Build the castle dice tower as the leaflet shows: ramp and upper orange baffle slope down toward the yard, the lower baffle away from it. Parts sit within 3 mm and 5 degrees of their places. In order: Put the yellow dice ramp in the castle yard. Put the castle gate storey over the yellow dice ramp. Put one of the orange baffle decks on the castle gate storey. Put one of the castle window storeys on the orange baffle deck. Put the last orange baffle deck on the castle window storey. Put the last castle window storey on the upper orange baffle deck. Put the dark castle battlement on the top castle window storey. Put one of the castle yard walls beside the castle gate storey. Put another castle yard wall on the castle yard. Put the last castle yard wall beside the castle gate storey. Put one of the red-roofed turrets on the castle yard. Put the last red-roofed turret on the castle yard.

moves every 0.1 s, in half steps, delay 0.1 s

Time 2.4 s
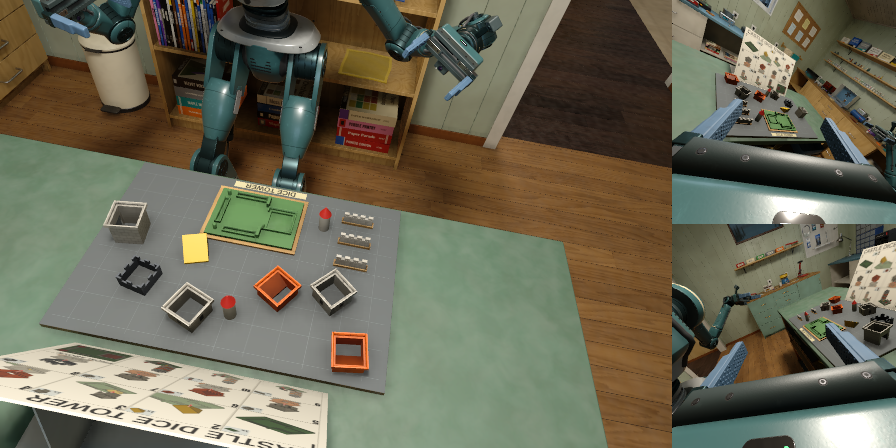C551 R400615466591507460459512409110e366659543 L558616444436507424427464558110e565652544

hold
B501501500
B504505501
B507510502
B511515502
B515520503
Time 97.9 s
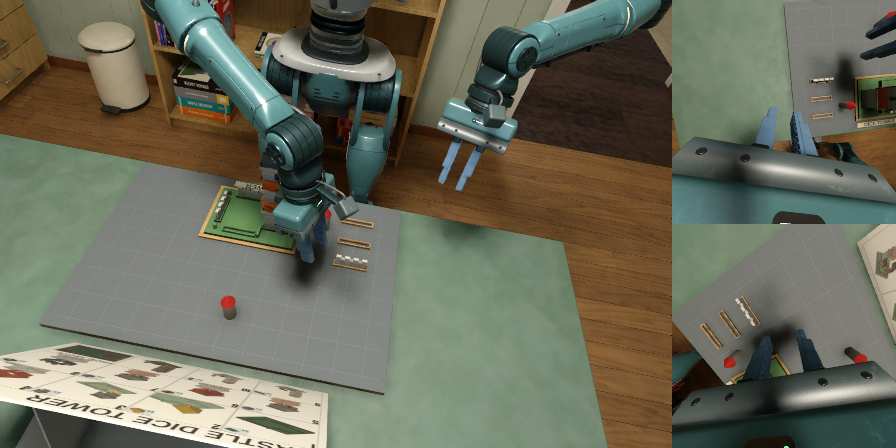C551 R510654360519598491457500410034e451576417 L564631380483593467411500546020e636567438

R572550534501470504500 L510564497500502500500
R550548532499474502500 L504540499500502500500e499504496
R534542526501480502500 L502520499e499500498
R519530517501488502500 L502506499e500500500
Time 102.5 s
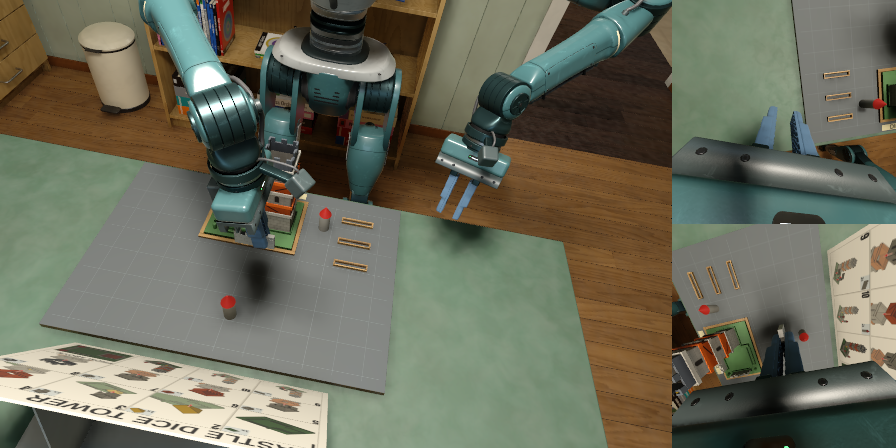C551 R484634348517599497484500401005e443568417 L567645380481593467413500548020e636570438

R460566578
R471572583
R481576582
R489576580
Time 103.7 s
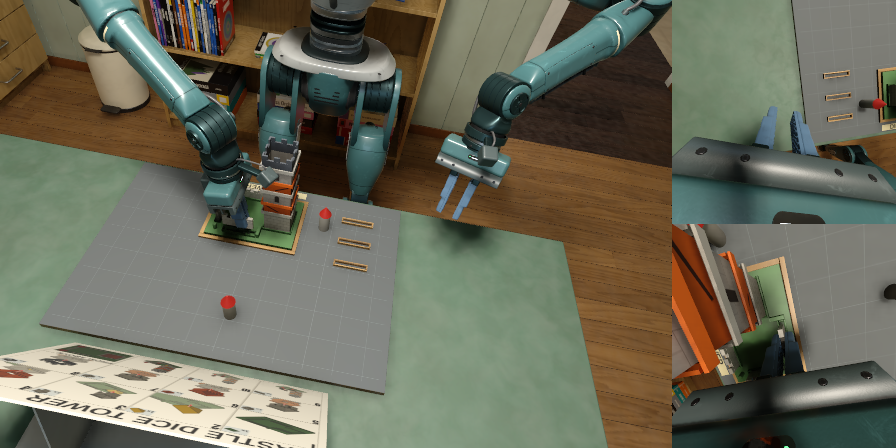C551 R473668384517599497484500401005e414577429 L567645380482593467413500548020e636569438

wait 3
R500504500
R500508500
R500514500
R500514500
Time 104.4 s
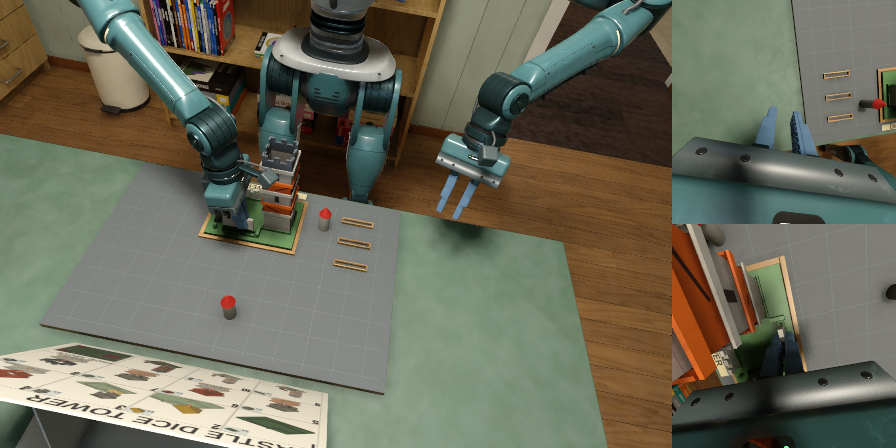C551 R473669384517599497484500401005e415578429 L567645380482593467413500548020e636569438

R500514500501500498500
R499512498
R500512500500500500500
R500512500
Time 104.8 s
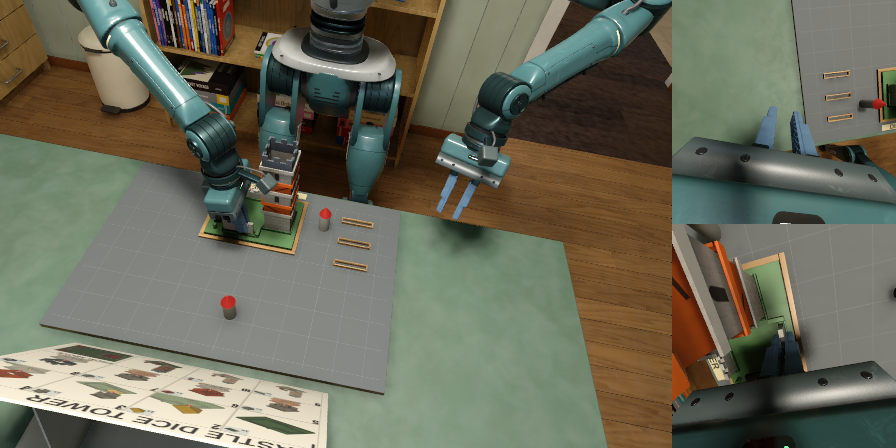C551 R473672384518598498484501401005e415580429 L567645380482593467413500548020e636569438

R500508500
hold
hold
R500500500500500500515
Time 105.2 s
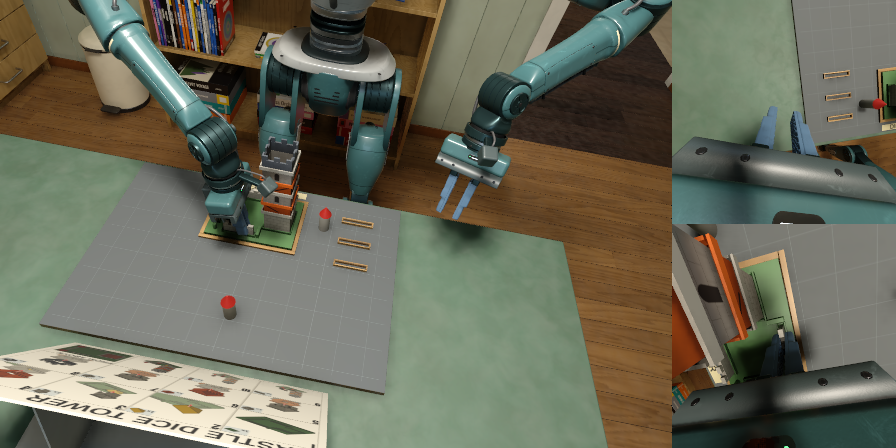C551 R473673384517598498484500401005e416581429 L567645380482593467413500548020e636569438

hold
hold
hold
R500494500
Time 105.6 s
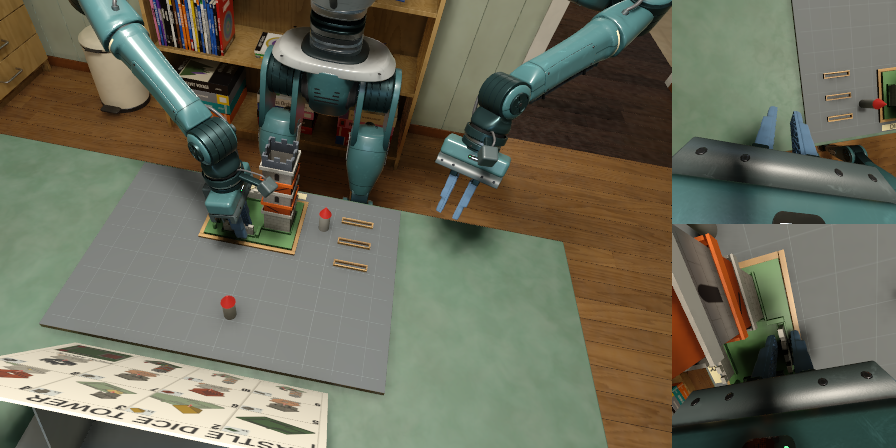C551 R473673384517598498484500401020e416581429 L567645380482593467413500548020e636569438

R500484500
R496468495499506498500
R489456484499514496500
R481454468498528494532
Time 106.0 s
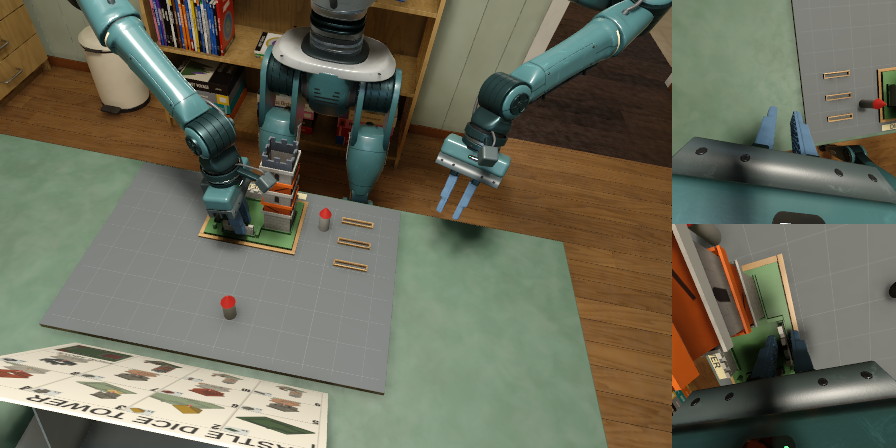C551 R473669383518598497481500402020e415579429 L567645380482593467413500548020e636569438

R474464451498544492500
R471476440497556490500
R472480429495560491500e501492498
R478484423493560491500e510494493
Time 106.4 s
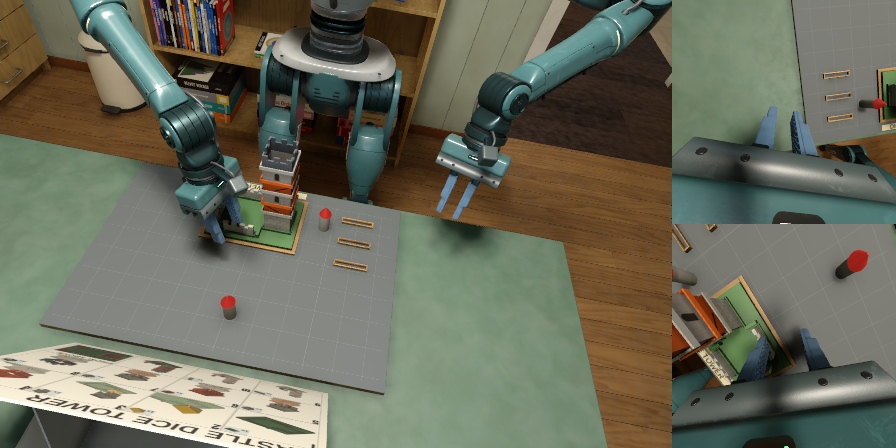C551 R467662372521597488450500413049e412576431 L567645380482593467413500548020e636569438

R488484420493558491500e523498485
R498486419492558492500
R509488421490558493500
R521494428490556494500
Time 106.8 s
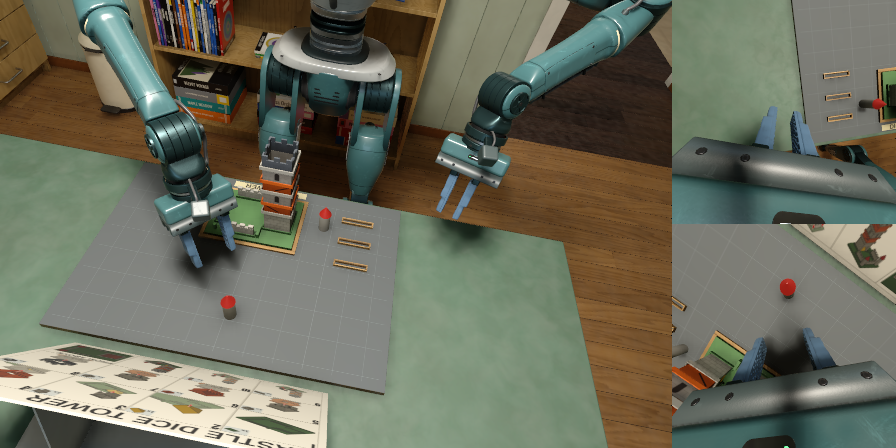C551 R465659356518595475419500442052e416576428 L567645380482593467413500548020e636569438

R528498436491552496500
R530502450493544498500
R525504464493534498500
R517504479496522499500
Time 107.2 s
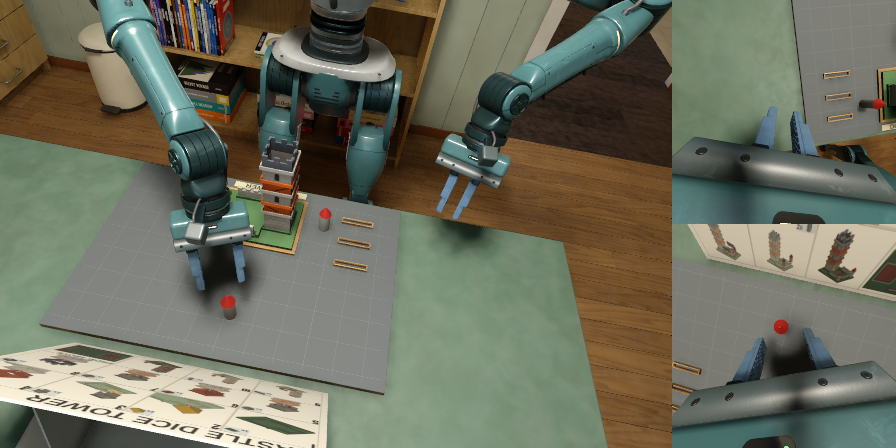C551 R471658343510593464404500474052e428577422 L567645380482593467413500548020e636569438

R507502490498512499500
R503502497
hold
hold
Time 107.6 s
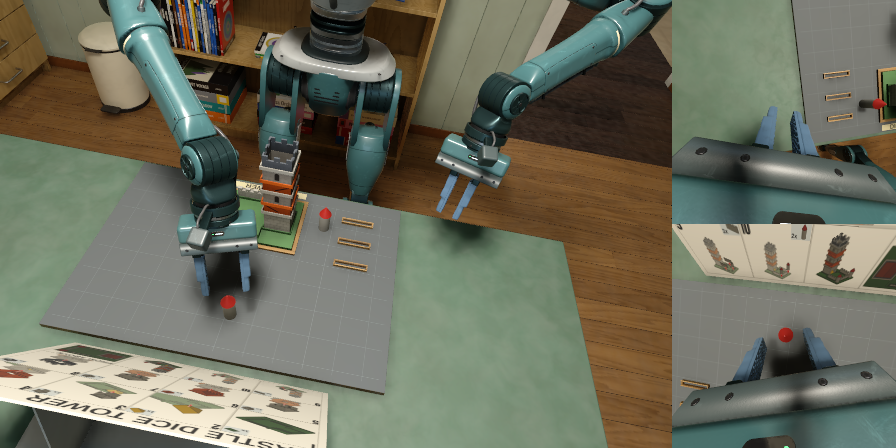C551 R472659341508592462402500481052e432578421 L567645380482593467413500548020e636569438

hold
R501510496498500501486
R502522491499500502500
R502532493
R500536494
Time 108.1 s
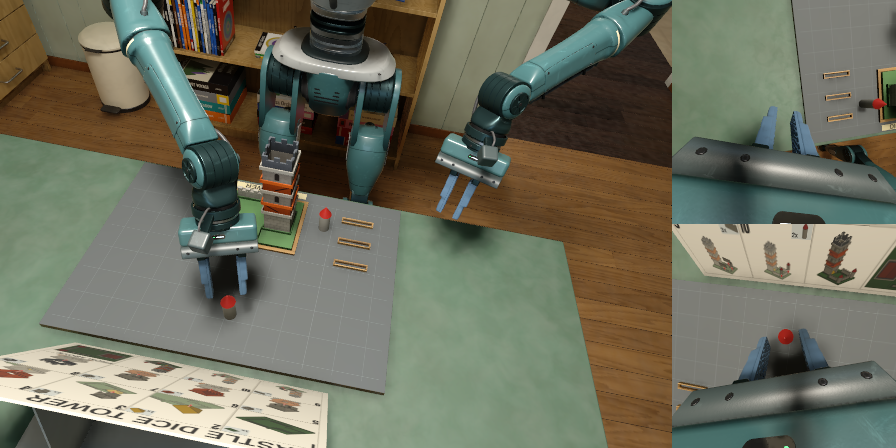C551 R472661341507592461402500481038e434580421 L567645380482593467413500548020e636569438

R499534496
R501530498
R501520498
R500512500
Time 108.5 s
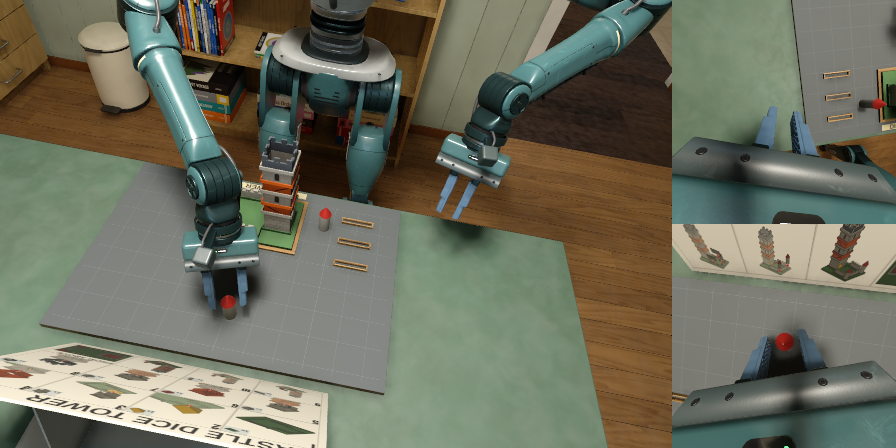C551 R473668340507592462402499481038e438585421 L567645380482593467413500548020e636569438

hold
hold
hold
R500500500500500500480
hold
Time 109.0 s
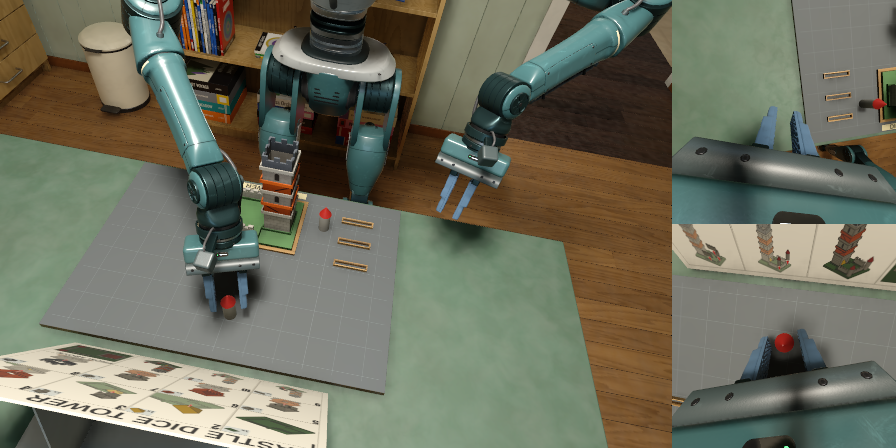C551 R473670340507592461402499481038e438586421 L567645380482593467413500548020e636569438

hold
hold
hold
hold
R500500500500500500494
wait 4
R500490500
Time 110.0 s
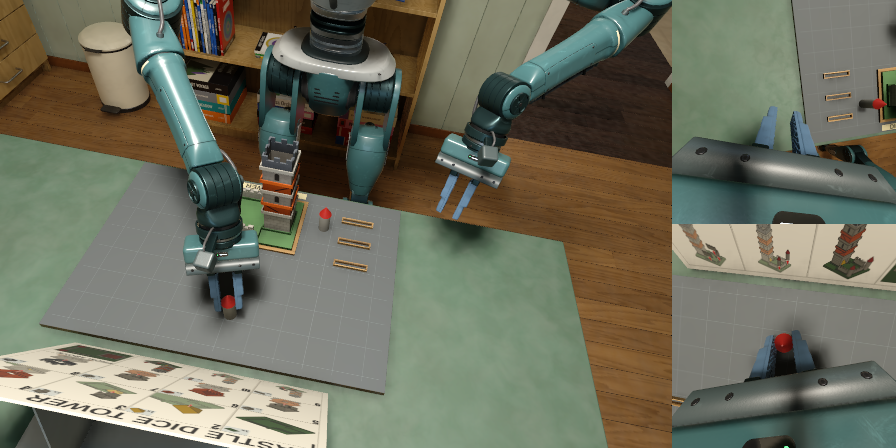C551 R473670340507592461402499481023e438586421 L567645380482593467413500548020e636569438

R496478501
R485464513500502500500
R470458527
R453460548500504500500
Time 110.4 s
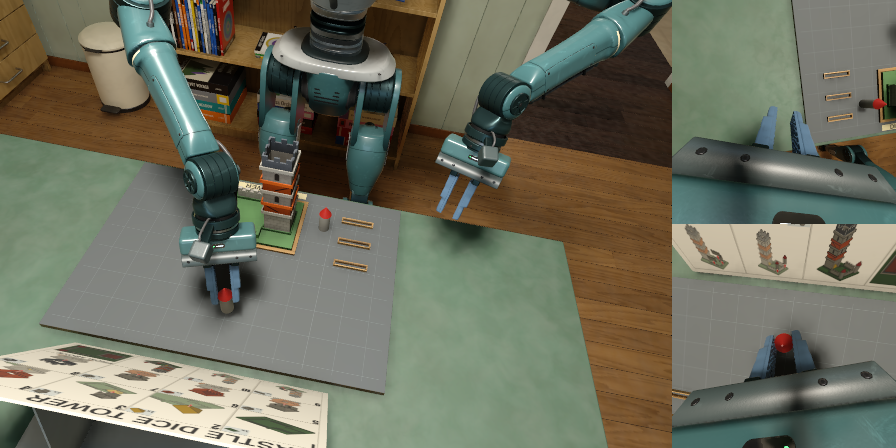C551 R471664341506592461402499482023e435582421 L567645380481593467413500548020e636569438

R440470569502504499500
R439476586502506499500e406452541
R448480596502506499500e414454547
R464484601 L500500500
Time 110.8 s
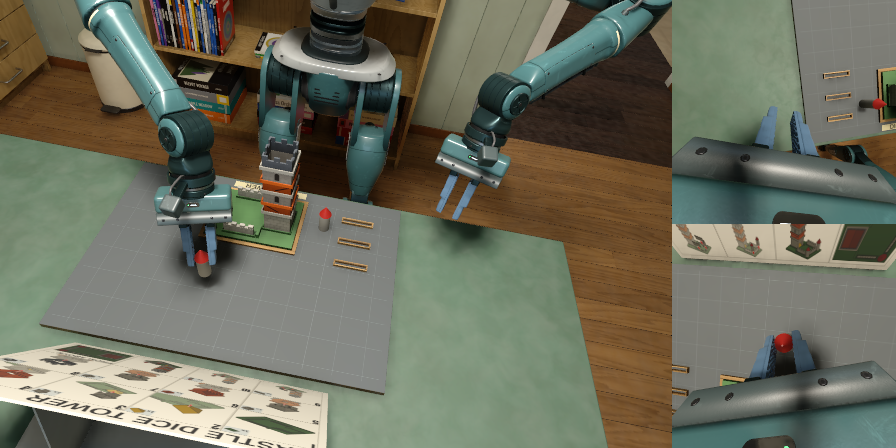C551 R459658356505592461401499485023e416573427 L567645380482593467413500548020e636570438

R477488604502504499500
R494494597502506499500
R507498585
R514504565500502500500e485500514
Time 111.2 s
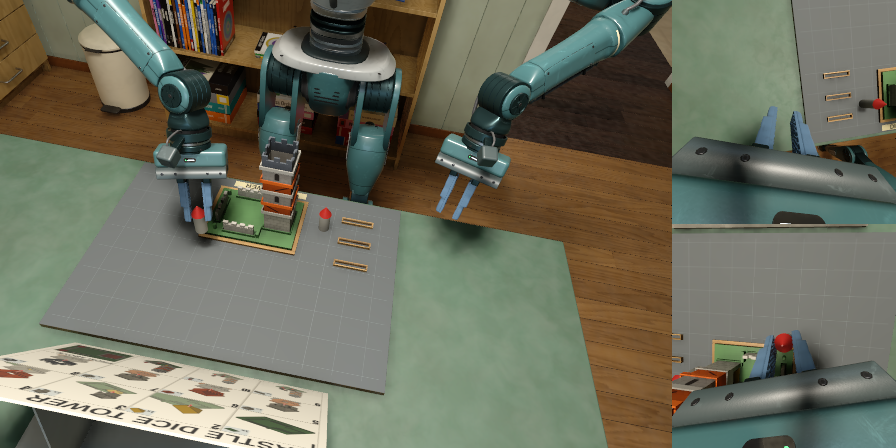C551 R456655377504592461401500489023e402568437 L567645380482593467413500548020e636569437

R515508548500502500500
R511506524
R505504511
R503500503
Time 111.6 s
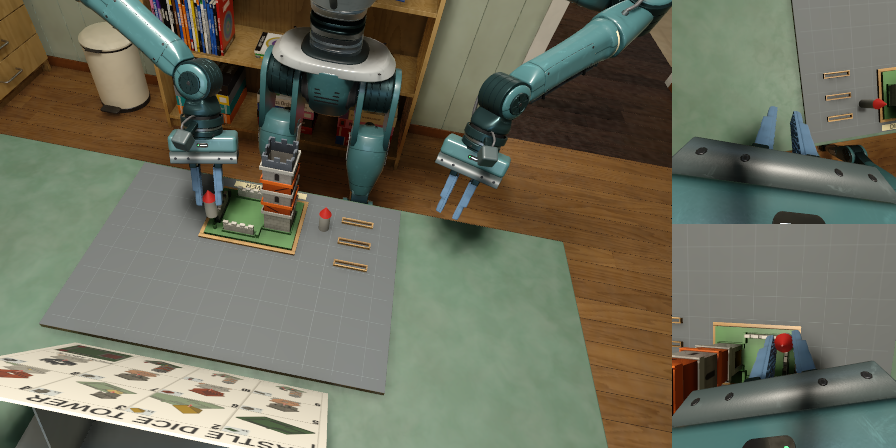C551 R458656385504592461401500490023e400568440 L567645380482593467413500548020e636570438

hold
hold
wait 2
R499504498
R499510498
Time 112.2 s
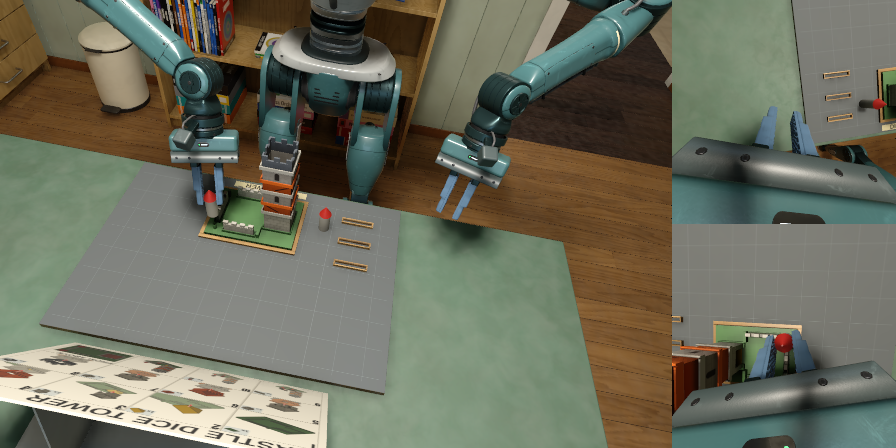C551 R458656385504592461401500490023e400568440 L567645380482593467413500548020e636570438

R499512498
R500514500
R500512500
R500512500501500502500
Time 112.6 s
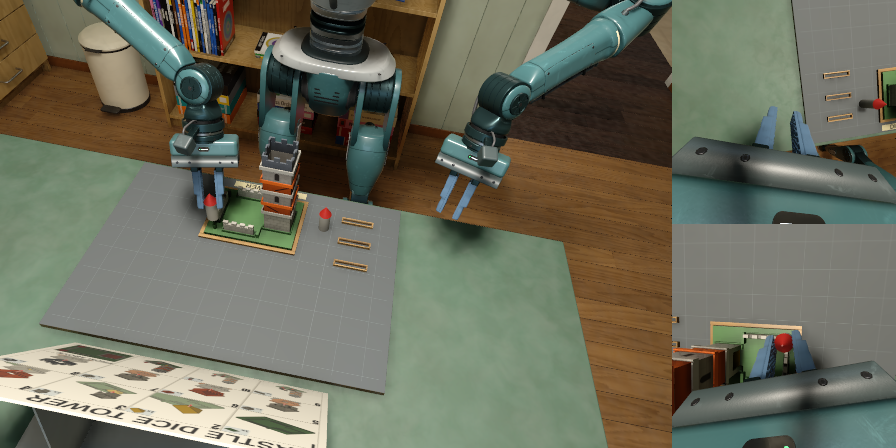C551 R458659385504592461401500490023e400570439 L567645380482593467413500548020e636570438

R500512500
R500512500
R500516500
R500522500
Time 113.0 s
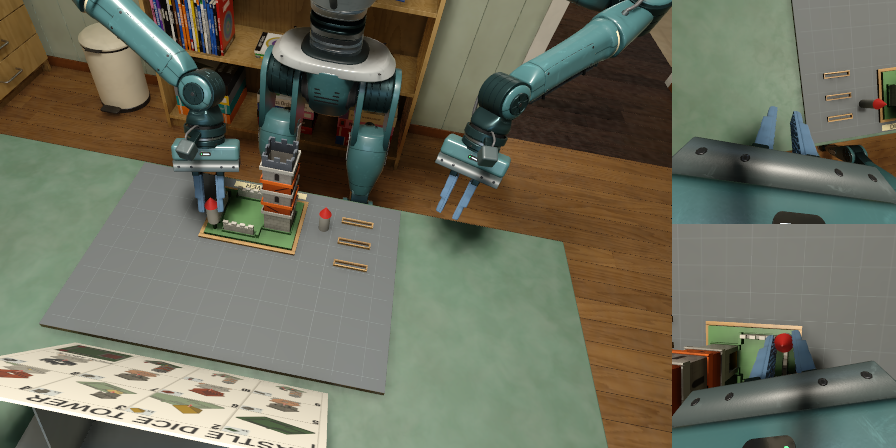C551 R458661385503592461401499490023e401571439 L567645380482593467413500548020e636570438

R500520500
R500514500
R500512500
R500512500
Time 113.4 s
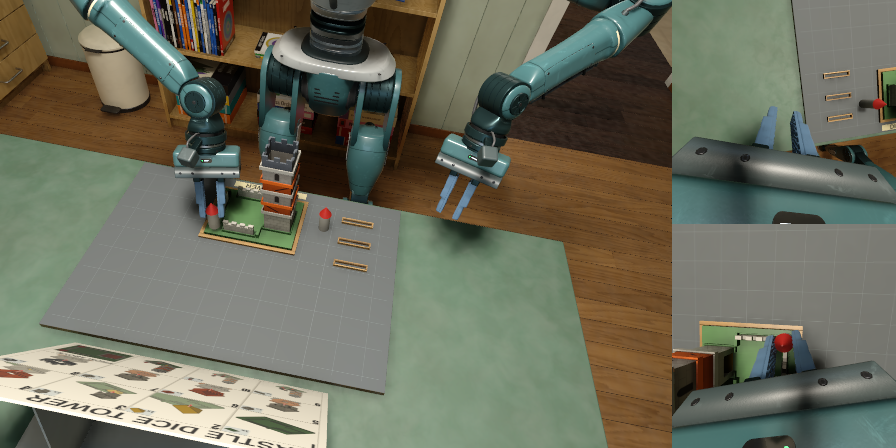C551 R458665385503592461401499490023e402574438 L567645380482593467413500548020e636570438

R500508500
R500506500
hold
hold
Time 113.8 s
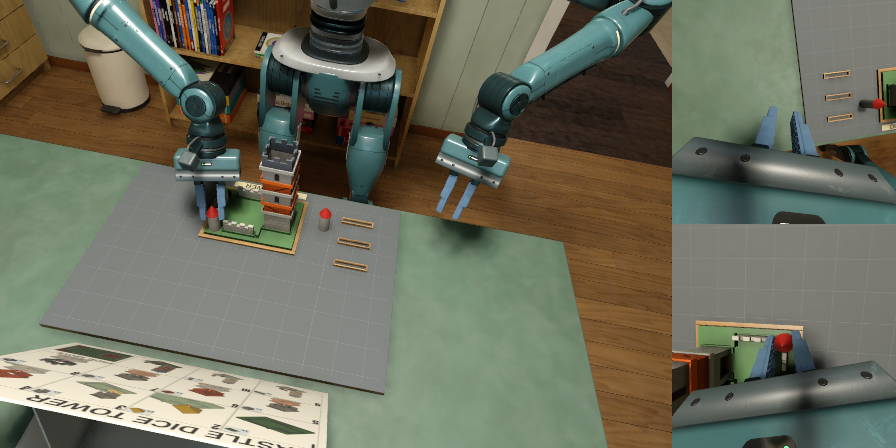C551 R458667385503592461401499490023e402575438 L567645380482593467413500548020e636570438

hold
R500500500500500500515 L490502503500502500532
R500498500 L478504504
R500490500 L457510510500506500500
R498476501e496482501 L438514515500508500500
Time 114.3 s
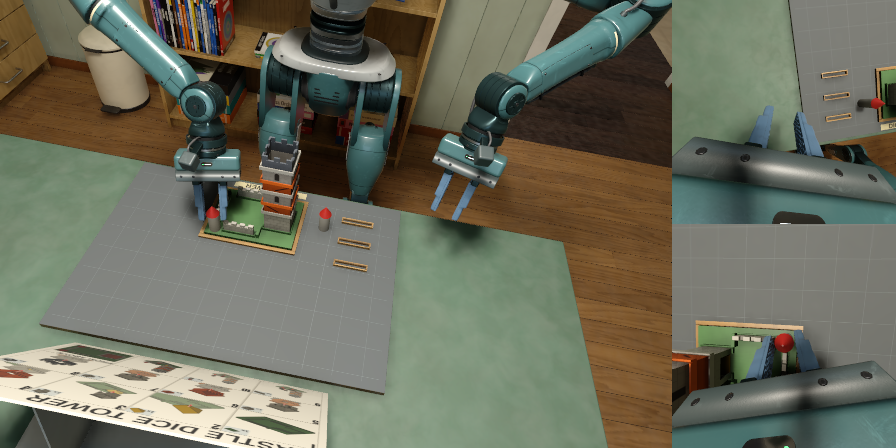C551 R458667385503592461401499490033e402575438 L565646380481593467413500549034e635570436

R494454502e488468508 L419516521502510499500
R485438506e480456516 L406516522502512499500
R455438517500498500500 L399518524502512499500
R423450530 L399518526501512498500
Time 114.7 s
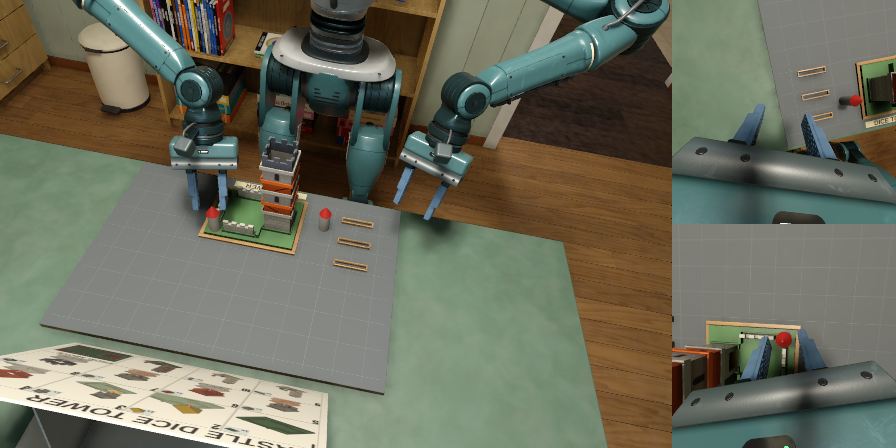C551 R457658386503592461401499490038e400569440 L549649384479593470417500555052e627573425

R405462537502496499500 L395518527501512498500
R401468538502496499500 L399520524500512500500
R400474536500496500500e445496607 L411524523502512499500e427524454
R400476536500496500500 L424524519502510499500e431520463
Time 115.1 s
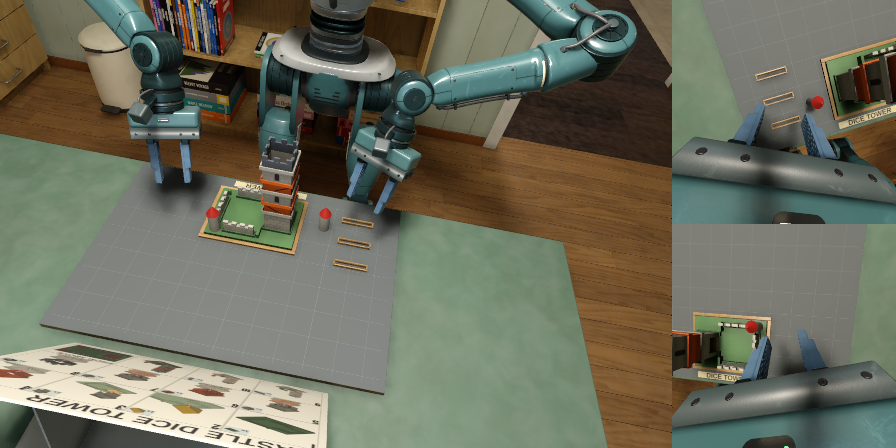C551 R439649392504592462401499487038e387563457 L528653389478594472422500562052e612579413

R399480539502496499500 L442522514500508500500e445520476
R399482539502496499500 L459520509500506500500e463516486
R406488535500496500500 L479514506
R417494530500496500500 L490504503
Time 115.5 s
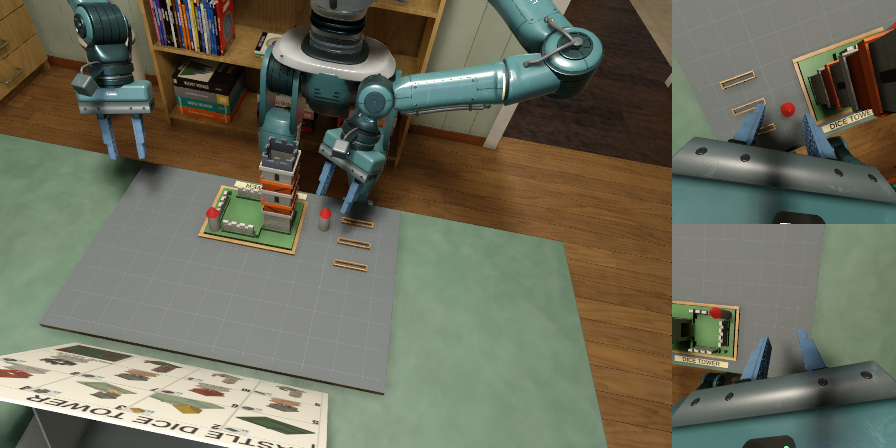C551 R418645401506592462401500485038e379563480 L515658393477594474426500567052e600583407

R434500525501496502500
R453504517
R474504509
R488504503
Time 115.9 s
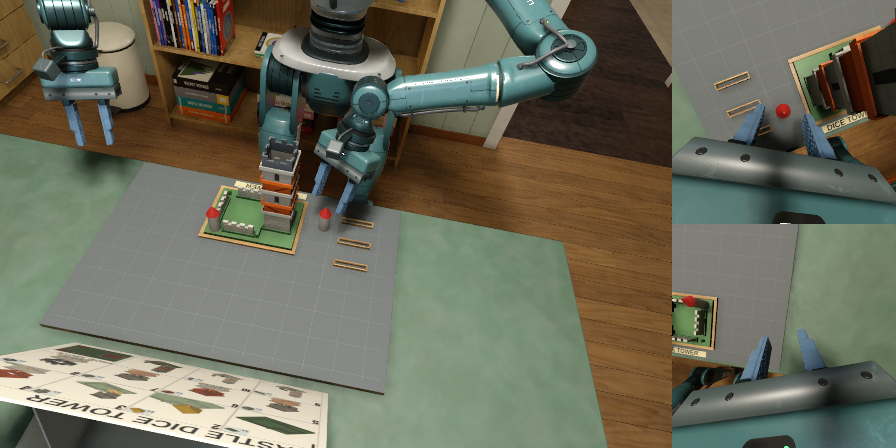C551 R404644406507592463402500482038e378565493 L514659393477594474426500567052e598584406

hold
hold
R500500500
hold
L500502500500500500486
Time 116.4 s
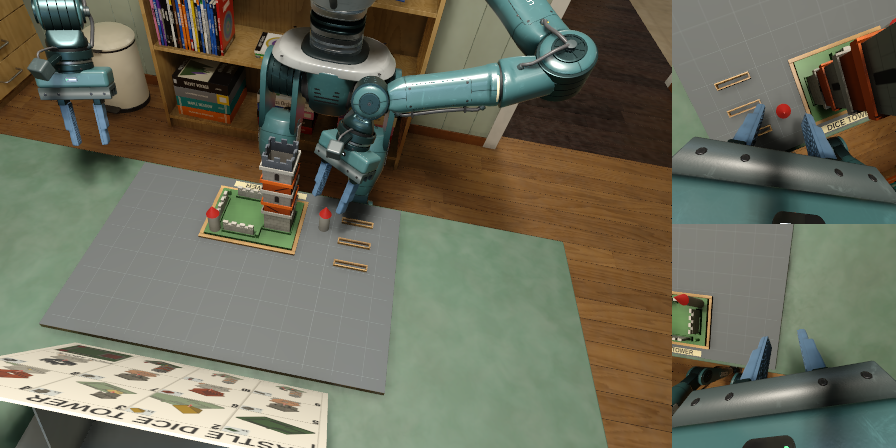C551 R402645407507593463402500482038e378565493 L514658393477594474426500567052e598584406

L498512499
L495522497502500499500
L495532497
L495536497
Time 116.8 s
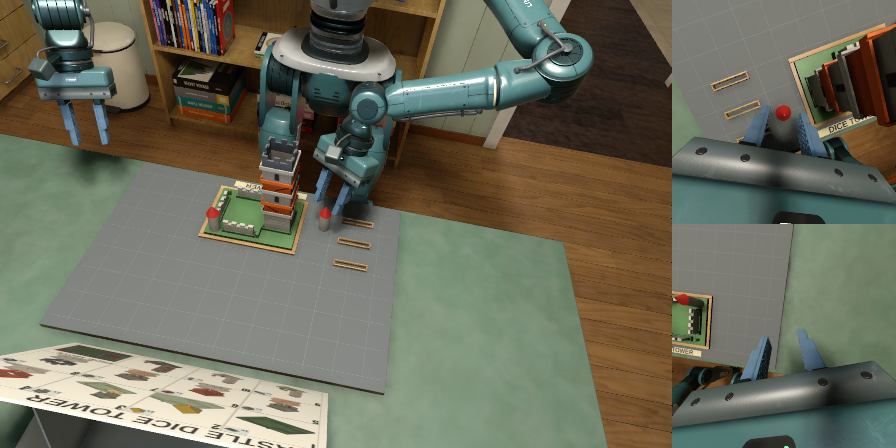C551 R402645407507593463402500482038e378565493 L514662392477594475426500567038e598585406

L496534499
L498528501
L500520500
L500512500
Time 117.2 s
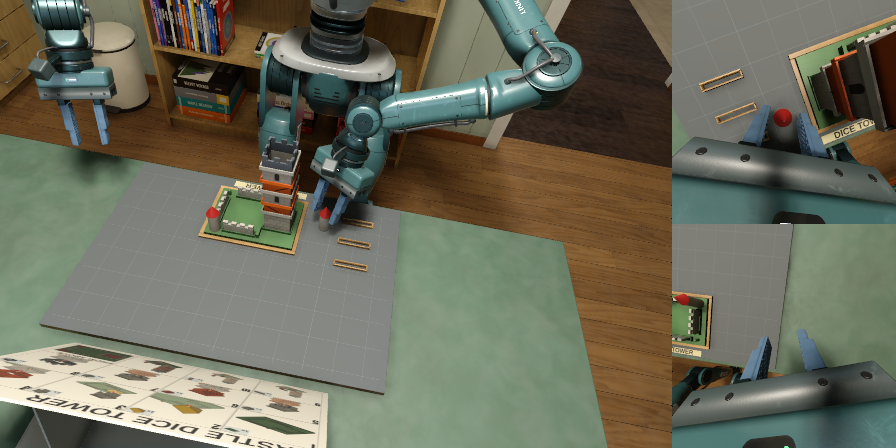C551 R402645407507593463402500482038e378565493 L513668392477594475426500567038e596589407

L500504500
hold
L500500500500500500480
hold
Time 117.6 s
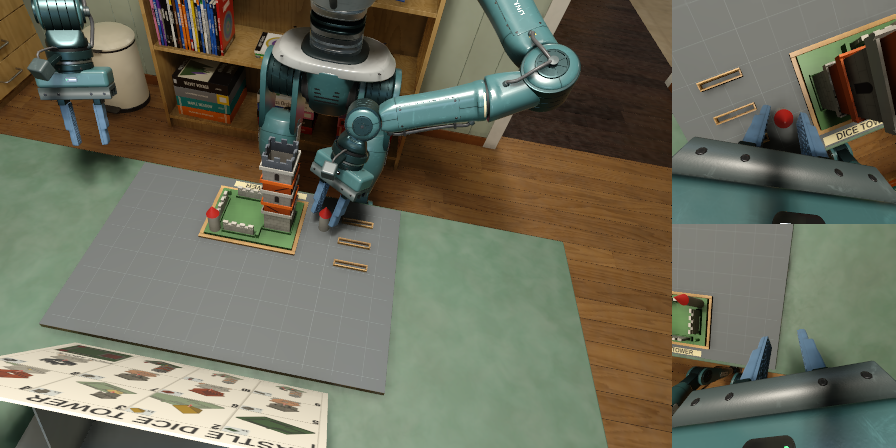C551 R402645407507593463402500482038e378565493 L513669392477594475426500567038e596590407

hold
L500500500
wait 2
L500490500500500500493
L499476504500500500504
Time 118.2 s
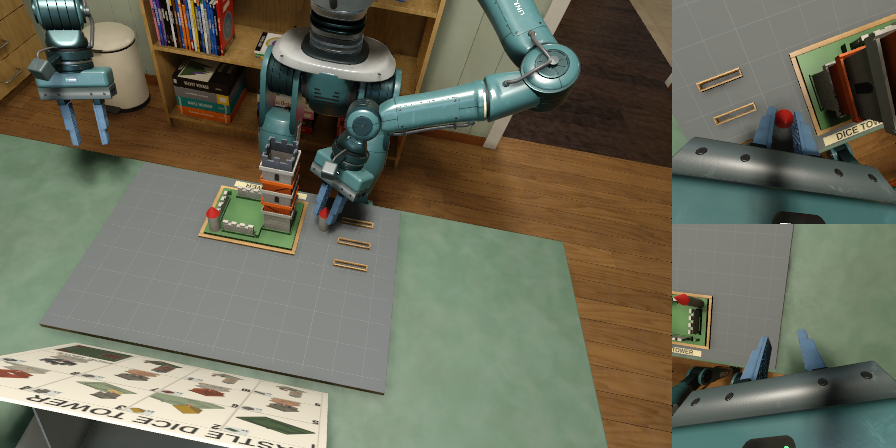C551 R402645407507593463402500482038e378565493 L513669392477594475426500567023e596590407

L493460521
L485452542e489482491
L469456569500498500500e471492487
L454466588
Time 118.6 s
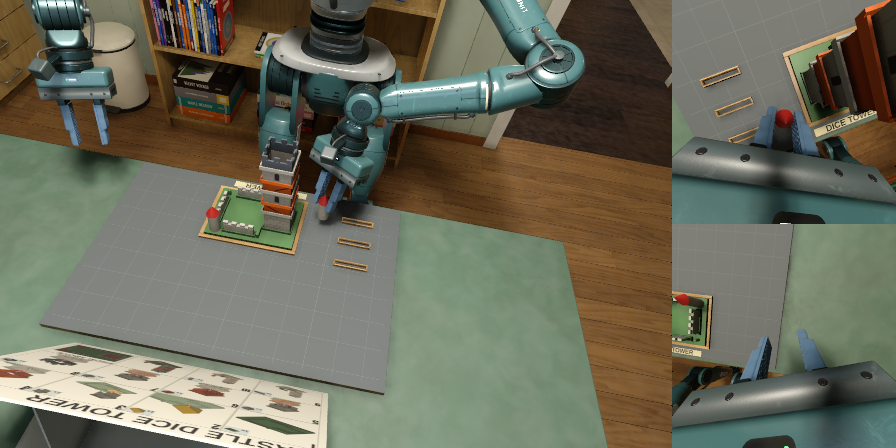C551 R402645407507593463402500482038e378565493 L512662397477594475426500567023e596587406

L437476593502498499500
L426482583502496499500
L411486567
L401490547500498500500e383518498
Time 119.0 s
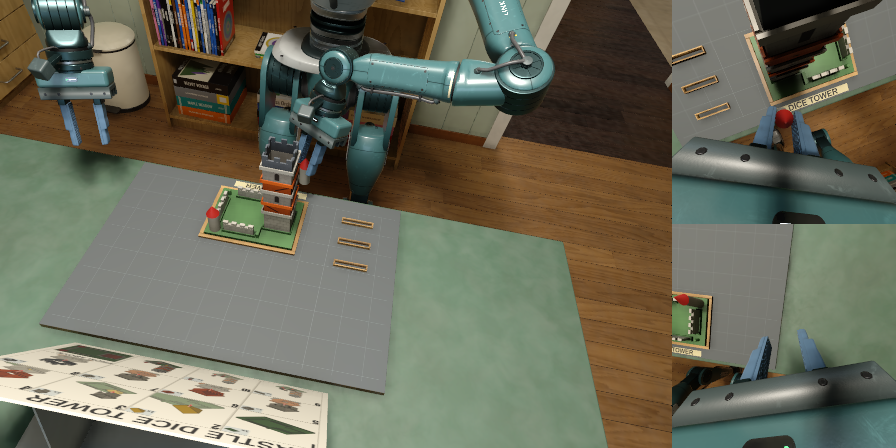C551 R402645407507593463402500482038e378565493 L499656414478594475425500566023e581591404

L392494516500498500500e388508502
L392498487e403502509
L402504463501498502500e420500512
R500500500 L418506452
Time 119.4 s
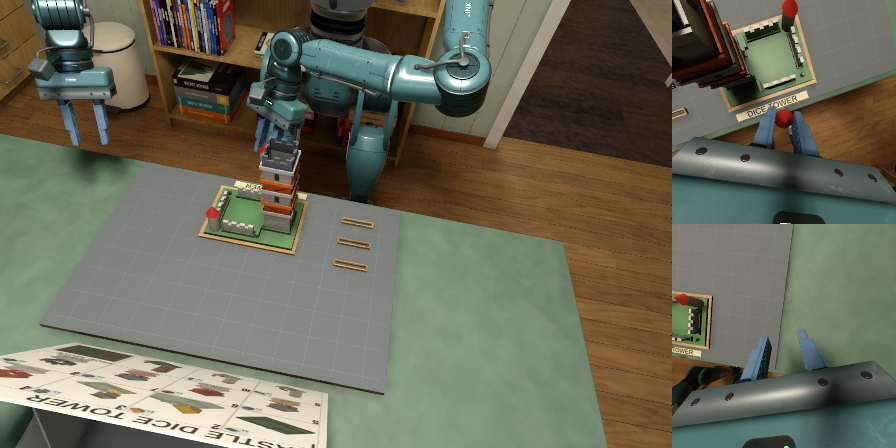C551 R402645407507593463402500482038e378565493 L478655419479594475424500565023e558594404

L439508455501498502500
L458506462
L479506477
L490504488498500501500
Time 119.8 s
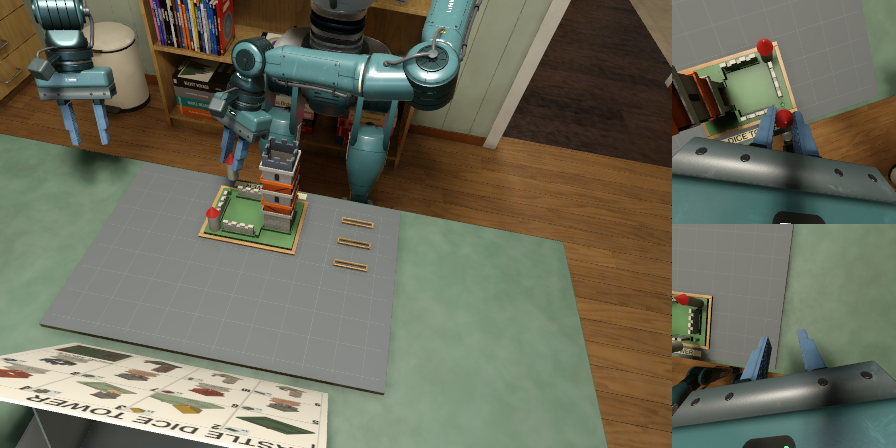C551 R402645407507593463402500482038e378565493 L464656410479594475423500564023e548593406

hold
L499500498
hold
hold
hold
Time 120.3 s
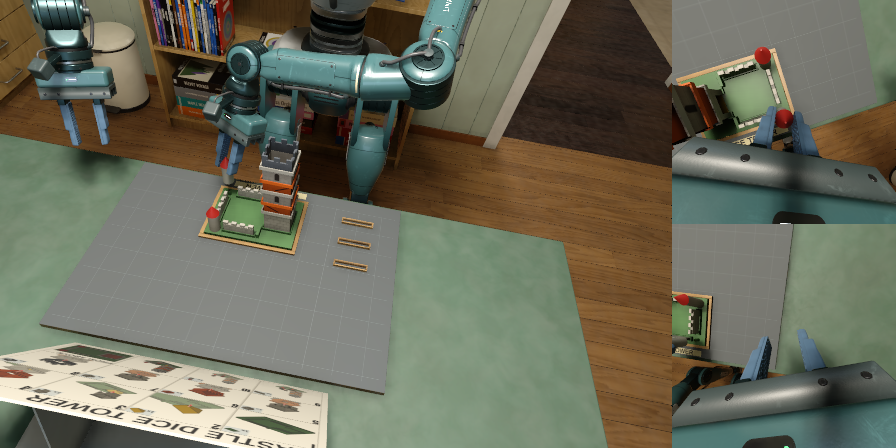C551 R402645407507593463402500482038e378565493 L463657409478594474423500564023e547594406

L500504500
L500508500
L500512500501500502500
L500512500
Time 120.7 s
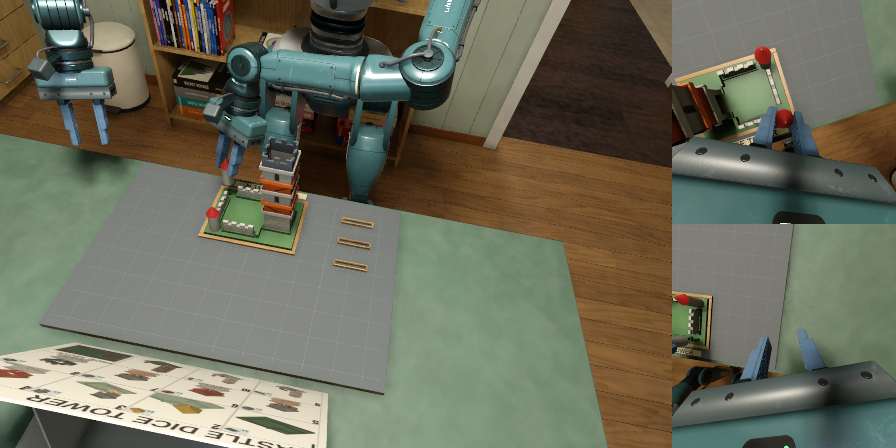C551 R402645407507593463402500482038e378565493 L463658409478594474423500564023e547594407

L500512500
L500510500
L500510500
L500512500
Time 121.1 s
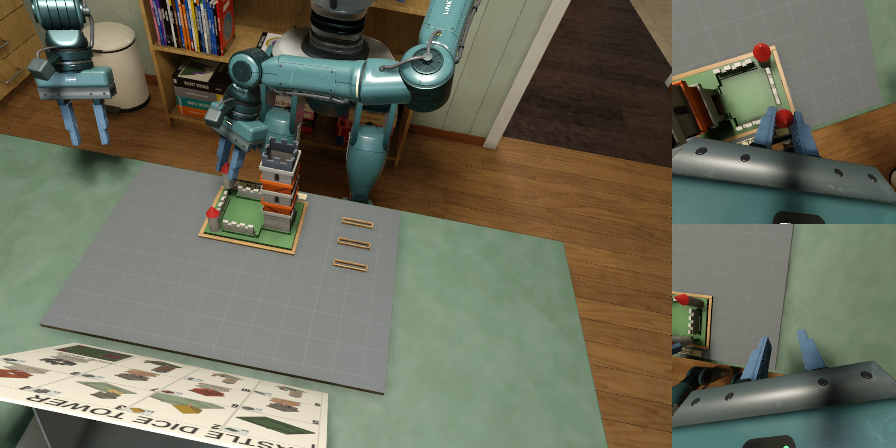C551 R402645407507593463402500482038e378565493 L463660409478594474423499564023e547595407

L500518500
L500522500
L500520500
L500514500
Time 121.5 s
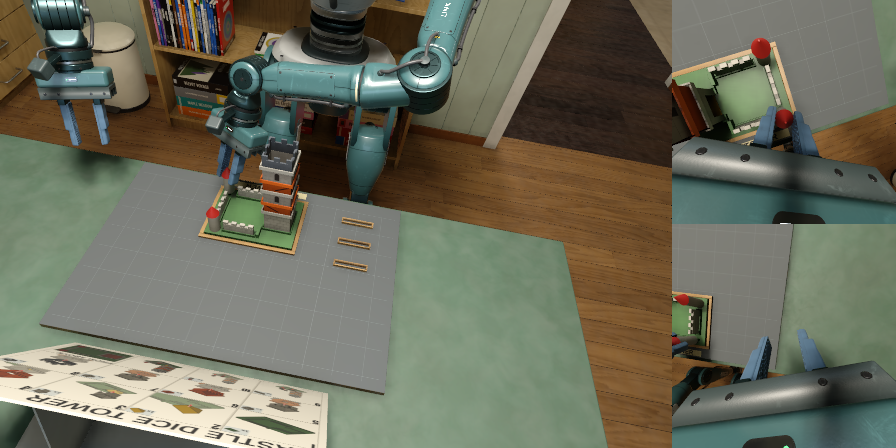C551 R402645407507593463402500482038e378565493 L463664409478594474423499564023e547597408

L500512500
L500512500
L500510500
L500506500
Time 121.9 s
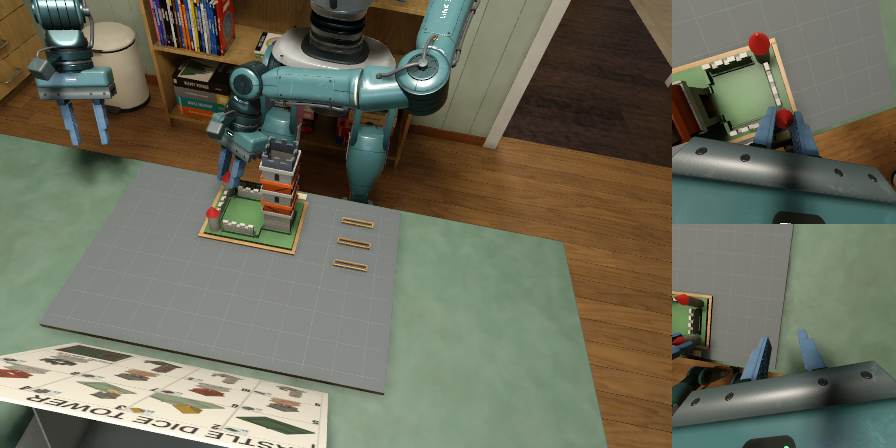C551 R402645407507593463402500482038e378565493 L463667409478594474423499564023e547598409

hold
hold
L500502500502500499515
hold
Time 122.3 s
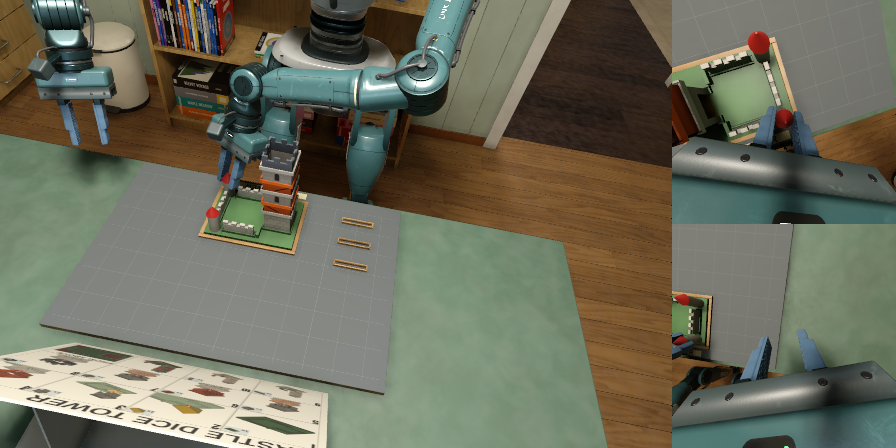C551 R402645407507593463402500482038e378565493 L463667409478594474423499564024e547599409

L500500500
hold
L500492500
L500482500
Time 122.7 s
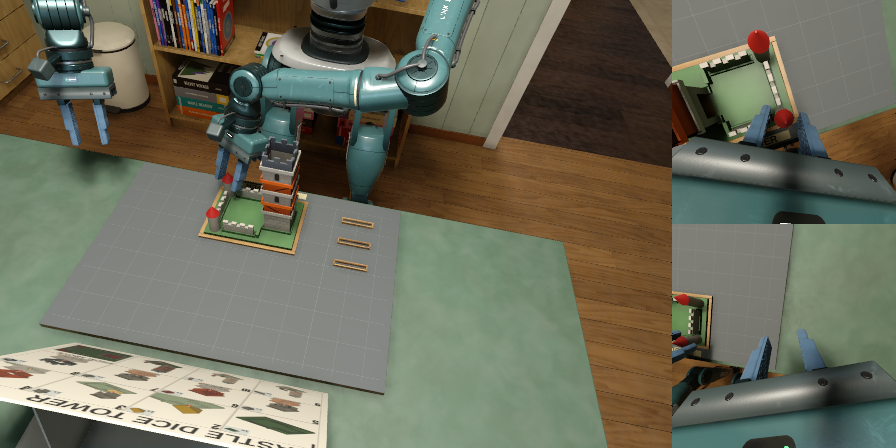C551 R402645407507593463402500482038e378565493 L463667409478594475423499564038e547599409

L500460500
L502436499
L506412500498498501500
L515398500498496501500
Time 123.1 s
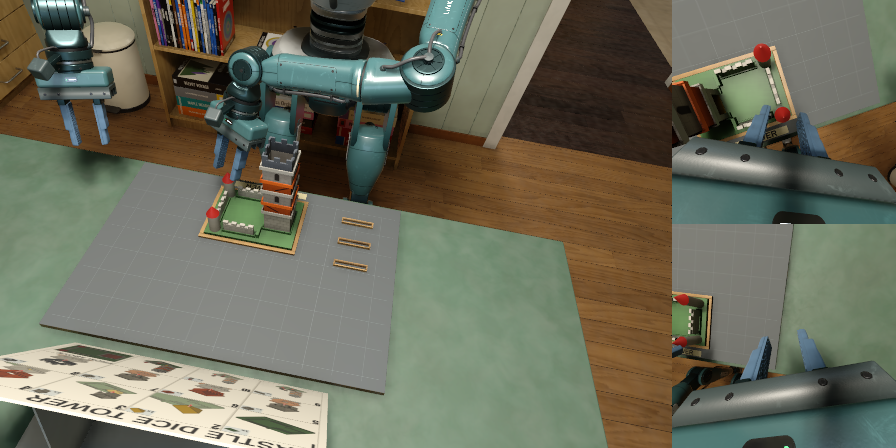C551 R402645407507593463402500482038e378565493 L463657409478594475423499564038e548595407

L527390499500496500500
L541392499500496500500
L554398499500496500500
L566408498500496500500
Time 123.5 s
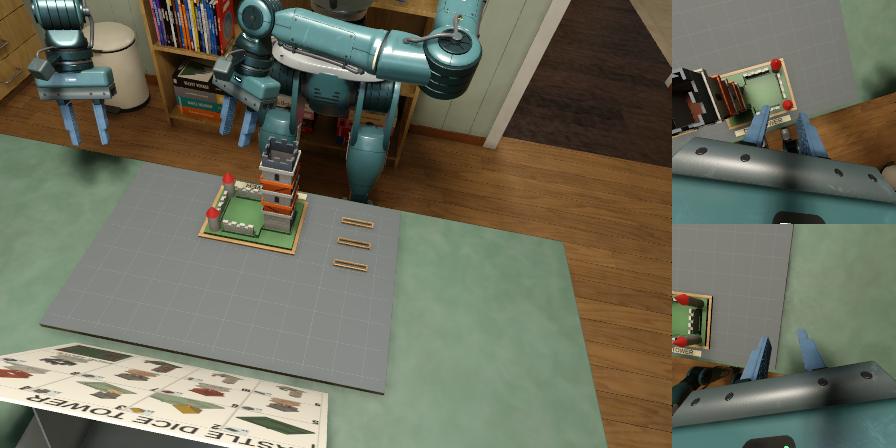C551 R402645407507593463402500482038e378565493 L470634409478594473421499561038e552585402

L579418494499496498500
L591426491499496498500e580458488
Re501504502 L599438489500496500500e592464495
L604450487500496500500e602470502
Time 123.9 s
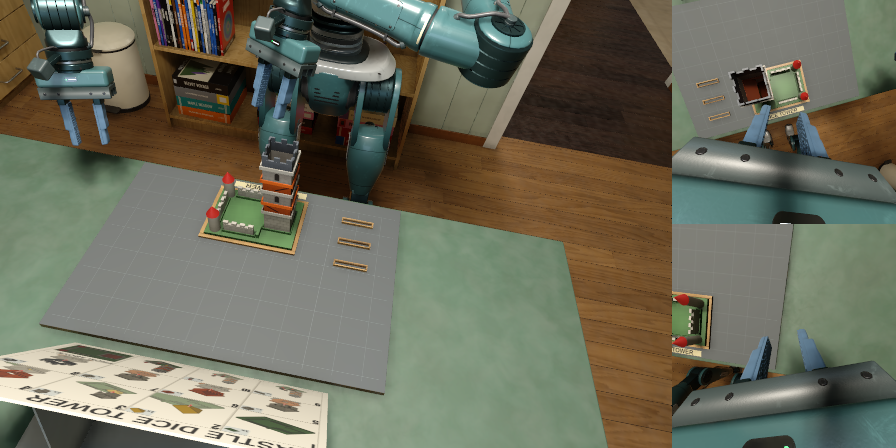C551 R402645407507593463402500482038e378565493 L486617407479594472419499559038e566576399

L608462484499496498500
L611468481499496498500
L614482478500496500500
L615492474500496500500
